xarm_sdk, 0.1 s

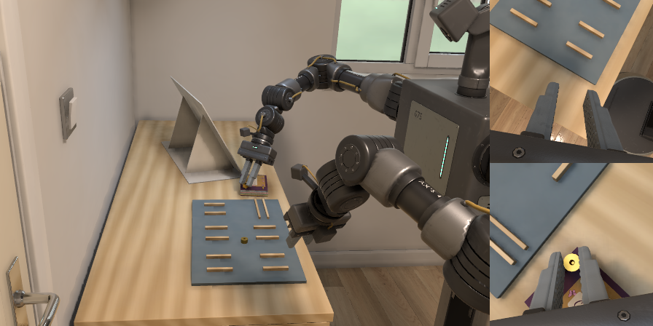R 499 -362 865, 40 42 -82, 72 -69 0, 17. L 482 179 976, 14 -55 -82, -97 -26 1, 28. Base. Camera 747 1015 1483, -16 -91 -37, -99 16 4
right.set_servo_cartesian([498.5, -361.6, 864.5, -179.7, -35.2, 45.9])
right.set_gripper_position(128)
left.set_servo_cartesian([481.9, 179.1, 976.2, 179.6, -34.7, -75.0])
left.set_gripper_position(213)
base.move(0.0, 0.0, 0.0)

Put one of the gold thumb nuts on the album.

right.set_servo_cartesian([498.6, -361.6, 861.4, -179.7, -35.2, 45.9])
right.set_gripper_position(106)
left.set_servo_cartesian([482.1, 179.3, 976.1, 179.6, -34.7, -75.1])
base.move(-0.2, 0.0, 0.0)
